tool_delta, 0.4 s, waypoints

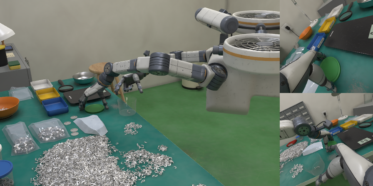R -72 588 1426, -5 52 -85, -100 1 6, 96, tips 15 -12 123, 23 106 124, 6 106 125, -10 40 66, -21 39 60. L -239 648 1390, 1 100 0, 99 -1 -14, 96, tips 15 12 123, 21 -106 124, 4 -106 126, -13 -107 122, -28 -104 102. Camera 663, -1 39 92, 100 3 0

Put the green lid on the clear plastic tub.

R500500500t500500500i500500500m500500500r500500500l500500500 L500500500500500499496t500495501i500509501m500505500r500505500l500503502
